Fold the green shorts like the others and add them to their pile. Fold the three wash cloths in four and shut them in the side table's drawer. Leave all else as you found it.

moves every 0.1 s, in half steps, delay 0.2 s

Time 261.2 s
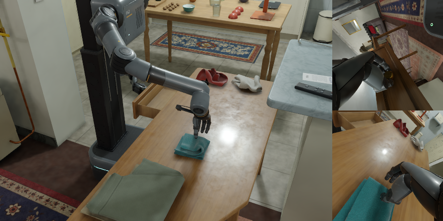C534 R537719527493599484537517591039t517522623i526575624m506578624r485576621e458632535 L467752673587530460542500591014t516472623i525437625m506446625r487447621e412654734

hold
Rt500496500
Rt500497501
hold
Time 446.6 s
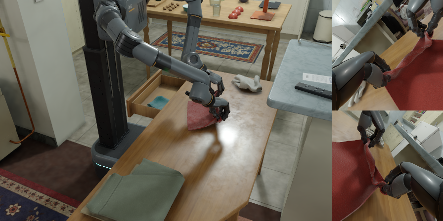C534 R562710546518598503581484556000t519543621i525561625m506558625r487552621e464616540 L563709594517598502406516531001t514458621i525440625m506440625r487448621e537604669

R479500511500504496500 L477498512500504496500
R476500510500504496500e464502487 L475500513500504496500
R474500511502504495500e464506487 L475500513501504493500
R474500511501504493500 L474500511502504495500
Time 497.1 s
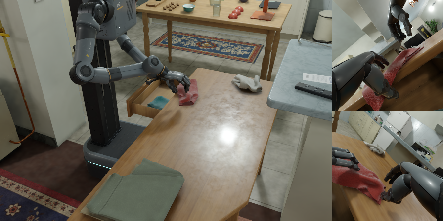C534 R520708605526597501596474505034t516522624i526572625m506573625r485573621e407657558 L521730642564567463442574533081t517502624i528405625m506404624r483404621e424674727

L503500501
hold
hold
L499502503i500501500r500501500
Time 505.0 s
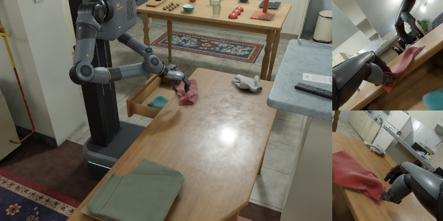C534 R520708605526597501596474505034t516522624i526572625m506573625r485573621e407657558 L515725656555575463438567541000t516461624i524447626m506449626r487452621e414666736

L499500503501500502500e519502524
L501492502502500504500e497498503
L503482501e498496505
L504474500502500504500e523498532
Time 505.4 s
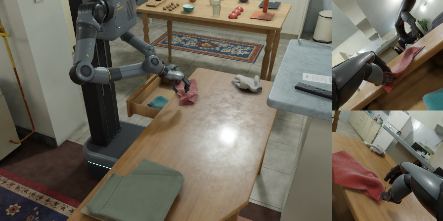C534 R520708605526597501596474505034t516522624i526572625m506573625r485573621e407657558 L515725656555575464437566541000t516461624i524447626m506449626r487452621e419666743

L506470499505500507500e553498557
L507468501506498508500
L509466500505498511500
L510466498505498511500
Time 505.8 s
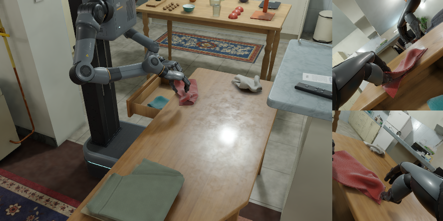C534 R520708605526597501596474505034t516522624i526572625m506573625r485573621e407657558 L517718656552579467434562543000t516461624i524447626m506449626r487452621e427665752

L514466498507498510500
L519466498507498510500
L525464498507498510500
L527464497507498510500
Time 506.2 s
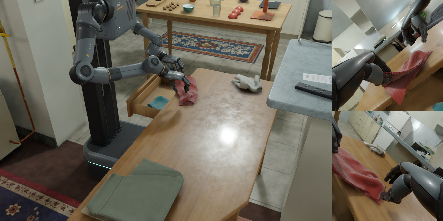C534 R520708605526597501596474505034t516522624i526572625m506573625r485573621e407657558 L519711656547583471429556544000t516461624i524447626m506449626r487452621e438665759

L529466496507498510500
L529468496505498511500
L520474491504500509500e587490505
L515482494503500507500e636460517
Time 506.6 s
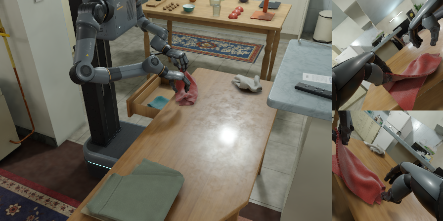C534 R520708605526597501596474505034t516522624i526572625m506573625r485573621e407657558 L525704655541588476425548545000t516461624i524447626m506449626r487452621e453664762

L517490504503498503500e622452514
Le561472504
L502500504
hold
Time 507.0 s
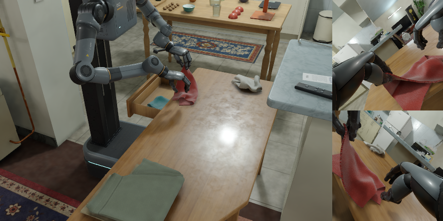C534 R520708605526597501596474505034t516522624i526572625m506573625r485573621e407657558 L529700654538590478422544545000t516461624i524447626m506449626r487452621e475657765

hold
hold
hold
L503502501
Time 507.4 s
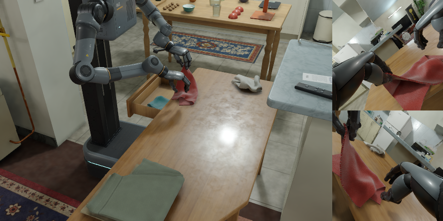C534 R520708605526597501596474505034t516522624i526572625m506573625r485573621e407657558 L529700654538590478422544545000t516461624i524447626m506449626r487452621e477656766

hold
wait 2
R499502503t501501500i500499500m500499500r500499500
R492504508499496498500t501495500i500505500m500504500r500504500
R484508514498494496500t500490500i501510500m500509500r499509500
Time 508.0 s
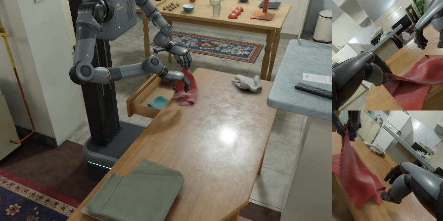C534 R520708605526597501596474505034t516522624i526572625m506573625r485573621e407657558 L529700654538590478422544545000t516461624i524447626m506449626r487452621e477656765

R475514518498494495500t500490500m500509500
R468518523498492495500
R467522525497490493500
R469524524497490493500
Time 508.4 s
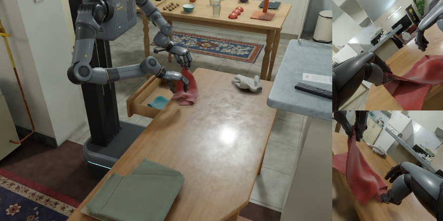C534 R516709608528596501596472508049t517514624i527580625m506580625r484580621e404658560 L529700654538590478422544545000t516461624i524447626m506449626r487452621e477656765

R474526520497490493500
R479526518497490493500e475504513
R488526512497490493500
R495528509498492495500
